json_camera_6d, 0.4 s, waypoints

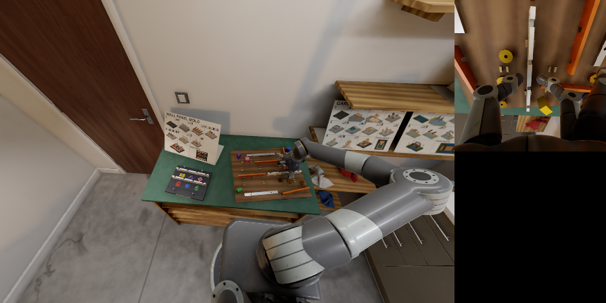R 387 127 1004, -1 53 85, -7 -85 53, 25, tips 0 -25 176, 30 124 157, 0 23 178, -30 124 157. Base. Camera 1791, 0 -61 -79
{"arm": {"position": [0.387, 0.127, 1.004], "rotation": [-0.998, 0.053, -0.041, -0.067, -0.847, 0.527], "gripper": 0.025, "thumb": [0.000, -0.025, 0.176], "index": [0.030, 0.124, 0.157], "middle": [0.000, 0.023, 0.178], "ring": [-0.030, 0.124, 0.157]}, "base": [0.000, 0.000, 0.000]}

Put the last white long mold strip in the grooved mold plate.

{"arm": {"position": [0.387, 0.137, 1.017], "rotation": [-0.997, 0.059, -0.046, -0.075, -0.846, 0.528], "gripper": 0.009, "thumb": [0.000, -0.016, 0.176], "index": [0.030, 0.125, 0.157], "middle": [0.000, 0.015, 0.178], "ring": [-0.030, 0.125, 0.157]}, "base": [0.000, 0.000, 0.000]}
